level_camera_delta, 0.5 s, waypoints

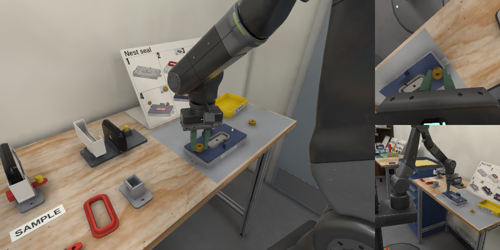R 44 390 507, 0 100 0, -98 0 -21, 25. Base. Camera 440, 1 53 85, 100 -2 0

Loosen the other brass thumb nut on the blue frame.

R500496500500497500515 B500500500
